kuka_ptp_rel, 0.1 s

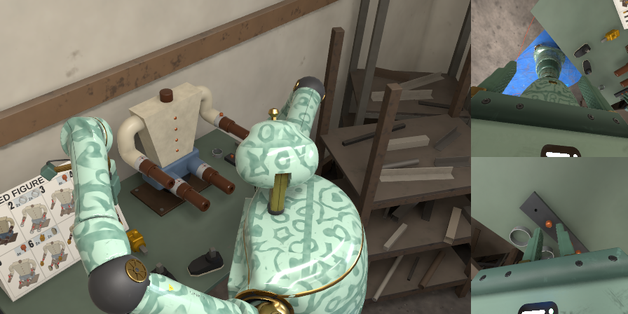R joints 35 113 -98 90 141 -36 24, 88 -682 60, 0 0 -100, 90 43 0, 25. L joints 139 20 -96 83 -97 131 -162, 403 83 512, 0 0 -100, 0 -100 0, 110. Torso joints 390. Base. Camera 29 788 1268, 11 -78 -61, -99 -15 2

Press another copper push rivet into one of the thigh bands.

R: PTP_REL {A1 0.36, A2 -1.06, A3 -0.87, A4 -0.84, A5 0.20, A6 0.63, A7 -0.54}
L: PTP_REL {A1 -0.01, A2 -0.08, A3 -0.01, A4 -0.08, A5 -0.01, A6 0.01, A7 -0.02}
